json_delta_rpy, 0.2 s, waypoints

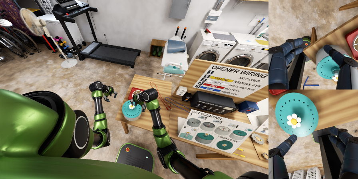R 424 97 228, 0 0 -100, -17 -99 0, 79, tips 0 -49 145, 12 47 147, -12 48 147. L 460 368 164, 0 0 -100, 77 -64 0, 49, tips 0 34 145, 12 -32 146, -12 -32 147. Base. Camera 104 25 896, 57 19 -80, 31 -95 0

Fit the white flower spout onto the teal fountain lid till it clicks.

{"done": true}
